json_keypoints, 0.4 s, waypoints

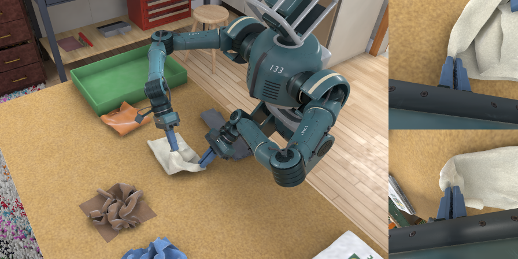R 481 5 91, 0 58 -81, 0 -81 -58, 2. L 404 70 24, 66 -7 -74, -5 -100 4, 4. Base. Camera 871 787 999, -37 -62 -69, -86 51 1
{"right": {"points": [481.7, -65.4, 187.9, 481.5, 13.9, 97.1, 481.5, -4.3, 84.0]}, "left": {"points": [324.7, 78.1, 113.5, 403.8, 57.6, 24.7, 405.1, 81.8, 23.7]}, "base": [0.0, 0.0, 0.000]}

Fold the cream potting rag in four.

{"right": {"points": [481.8, -65.0, 187.9, 481.6, 14.9, 97.6, 481.6, -4.7, 83.4]}, "left": {"points": [323.8, 80.1, 113.5, 402.6, 55.1, 24.9, 404.4, 88.3, 23.4]}, "base": [0.0, 0.1, 0.000]}
